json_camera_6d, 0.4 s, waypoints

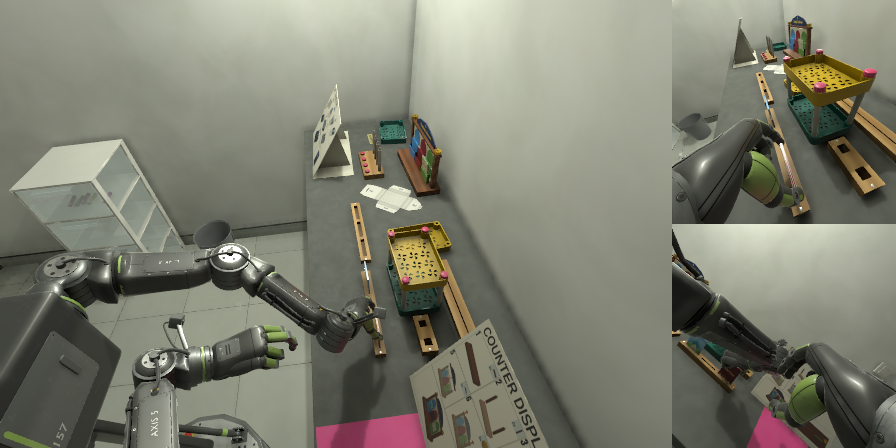R -114 257 679, 59 43 68, 73 -65 -22, 39, tips 15 20 124, 23 74 125, 7 74 125, -10 40 66, -21 39 59. L 109 264 906, 56 56 61, 9 69 -72, 47, tips 15 -4 124, 15 -88 125, 6 -44 66, -10 -41 59, -21 -40 53. Base. Camera 925, -8 -72 -69
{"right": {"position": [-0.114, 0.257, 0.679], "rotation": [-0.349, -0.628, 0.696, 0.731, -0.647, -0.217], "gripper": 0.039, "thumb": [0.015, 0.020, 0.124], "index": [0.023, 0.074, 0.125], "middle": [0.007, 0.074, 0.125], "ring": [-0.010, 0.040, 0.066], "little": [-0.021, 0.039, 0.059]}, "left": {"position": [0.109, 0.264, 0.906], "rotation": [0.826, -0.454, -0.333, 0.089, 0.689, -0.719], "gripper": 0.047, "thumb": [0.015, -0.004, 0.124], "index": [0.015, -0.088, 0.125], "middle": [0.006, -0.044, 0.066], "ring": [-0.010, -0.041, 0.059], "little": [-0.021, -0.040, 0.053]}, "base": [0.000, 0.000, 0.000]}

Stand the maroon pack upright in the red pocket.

{"right": {"position": [-0.115, 0.257, 0.679], "rotation": [-0.349, -0.627, 0.696, 0.731, -0.647, -0.216], "gripper": 0.039, "thumb": [0.015, 0.020, 0.124], "index": [0.023, 0.074, 0.125], "middle": [0.007, 0.074, 0.125], "ring": [-0.010, 0.040, 0.065], "little": [-0.021, 0.039, 0.059]}, "left": {"position": [0.105, 0.239, 0.882], "rotation": [0.826, -0.454, -0.333, 0.089, 0.689, -0.719], "gripper": 0.032, "thumb": [0.015, -0.013, 0.124], "index": [0.016, -0.080, 0.125], "middle": [0.006, -0.045, 0.064], "ring": [-0.010, -0.042, 0.057], "little": [-0.021, -0.041, 0.052]}, "base": [0.000, 0.000, 0.000]}
